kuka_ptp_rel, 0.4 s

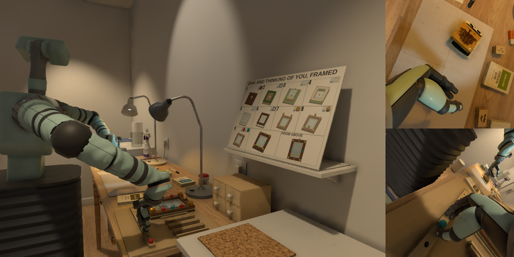R joints 41 77 -66 88 145 -68 -85, 376 -360 35, 0 1 -100, -17 99 1, 30, tips 13 18 105, 17 60 106, 4 60 105. L joints 62 67 -87 129 54 -88 -86, 447 241 112, 90 -15 -42, 33 -41 85, 13, tips 10 -16 105, 17 -43 105, 3 -42 105. Torso joints 269. Base. Camera 198 -1168 445, 41 91 -9, 91 -41 -1

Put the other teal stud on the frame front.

R: PTP_REL {A1 -0.19, A2 -0.46, A3 0.00, A4 -0.54, A5 -0.14, A6 0.06, A7 -0.28}
R: GRIP(14.2)
R: SET_thumb({thumb_x 0.1, thumb_y 4.9, thumb_z 0.0})
R: SET_index({index_x 0.0, index_y -6.9, index_z 0.0})
R: SET_middle({middle_x 0.0, middle_y -5.6, middle_z 0.0})
L: GRIP(13.2)
